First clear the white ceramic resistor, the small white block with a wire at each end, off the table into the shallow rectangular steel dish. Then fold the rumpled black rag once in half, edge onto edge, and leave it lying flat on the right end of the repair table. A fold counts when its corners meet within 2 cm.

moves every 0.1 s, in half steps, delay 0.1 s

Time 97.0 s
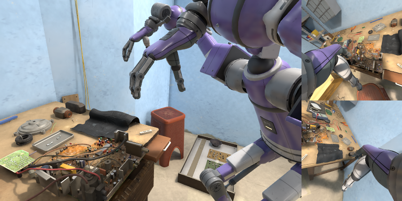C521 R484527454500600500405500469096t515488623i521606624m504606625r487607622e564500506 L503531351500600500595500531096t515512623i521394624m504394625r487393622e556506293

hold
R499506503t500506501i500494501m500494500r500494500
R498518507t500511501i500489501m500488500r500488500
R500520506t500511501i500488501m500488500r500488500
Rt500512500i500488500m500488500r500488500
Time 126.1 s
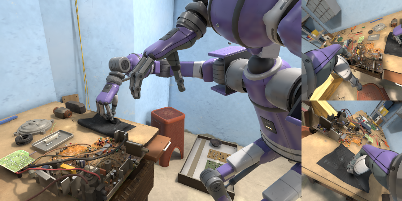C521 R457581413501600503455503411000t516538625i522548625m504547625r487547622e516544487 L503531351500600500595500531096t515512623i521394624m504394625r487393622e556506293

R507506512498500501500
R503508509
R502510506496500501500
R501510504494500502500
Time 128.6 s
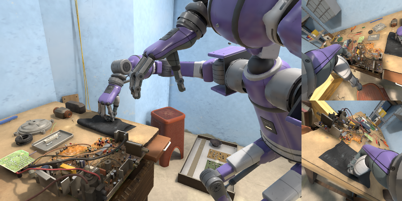C521 R457584417500600500455501411006t515536624i522556627m504558626r486559623e519544490 L503531351500600500595500531096t515512623i521394624m504394625r487393622e556506293

R505492507t500487499m501512498r501509498
R505480509r501505499
R507466508
R511460496
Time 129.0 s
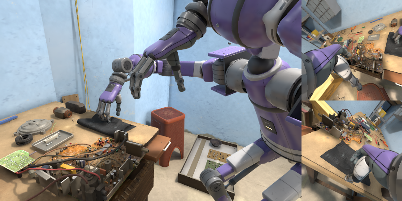C521 R458581419500600500455500411055t515512624i521582625m504581625r488581622e520542492 L503531351500600500595500531096t515512623i521394624m504394625r487393622e556506293

R518466479
R526480450
R531496429
R532502426
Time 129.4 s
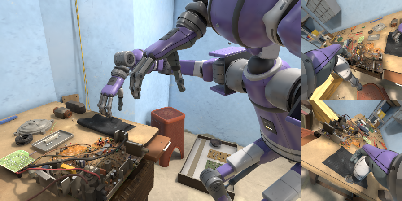C521 R462575415500600500455500411055t515512624i521582625m504582625r488582622e519541491 L503531351500600500595500531096t515512623i521394624m504394625r487393622e556506293

R525504442
R514502469
hold
hold
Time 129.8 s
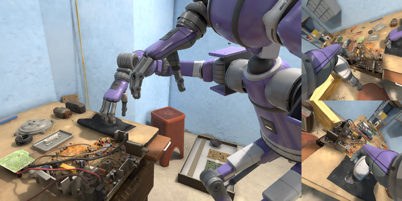C521 R467575403500600500455501411055t515512624i521582625m504582625r488582622e515542486 L503531351500600500595500531096t515512623i521394624m504394625r487393622e556506293

hold
R501512487
R504526471e491506488
R506534464e487506483
R503534469
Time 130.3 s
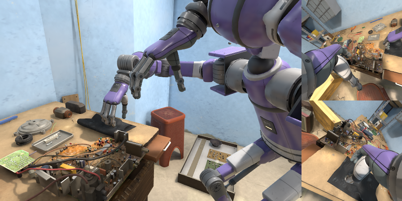C521 R467578400500600500455501411055t515512624i521582625m504582625r488582622e514543485 L503531351500600500595500531096t515512623i521394624m504394625r487393622e556506293

R502532482
R502526493
R502518499
R500504500
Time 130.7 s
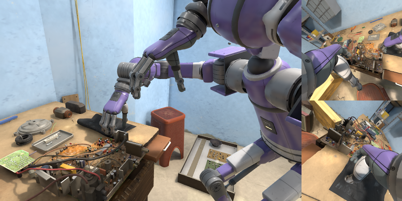C521 R468585396500600500455500411055t515512624i521581625m504581625r488582622e513545483 L503531351500600500595500531096t515512623i521394624m504394625r487393622e556506293

R500486500
R496468501
R481460511
R462466525
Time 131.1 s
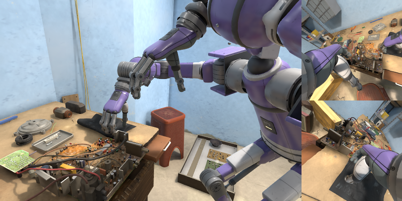C521 R468582396500600500455500411055t515512624i521582625m504582625r488582622e512544482 L503531351500600500595500531096t515512623i521394624m504394625r487393622e556506293

R442482539
R432496547
R443510547
R468518540
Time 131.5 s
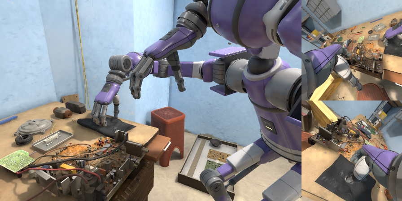C521 R457577403501600500455500411055t515512624i521582625m504582625r488582622e512543481 L503531351500600500595500531096t515512623i521394624m504394625r487393622e556506293

R488524532
R503528526
R509528518
R506522511e511500513
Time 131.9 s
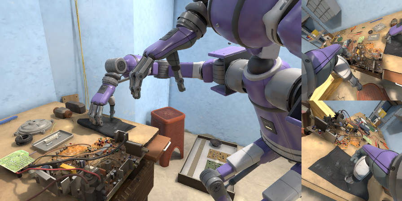C521 R453582410501600500455500411055t515512624i521582625m504582625r488582622e513545484 L503531351500600500595500531096t515512623i521394624m504394625r487393622e556506293

hold
R501500502
R500482500
R494462502
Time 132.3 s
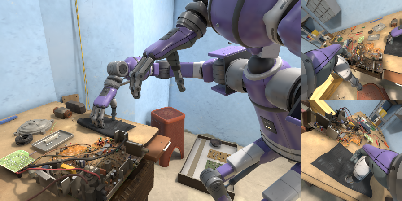C521 R454584411500600500455501411055t515512624i521582625m504582625r488582622e515545485 L503531351500600500595500531096t515512623i521394624m504394625r487393622e556506293

R471458509
R446470520
R419486530
R412498533
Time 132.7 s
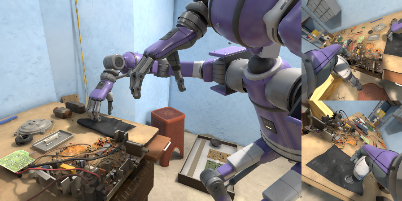C521 R449578413501600500455501411055t515512624i521582625m504582625r488582622e512543482 L503531351500600500595500531096t515512623i521394624m504394625r487393622e556506293

R429514527
R457528516
R479538508
R493538503
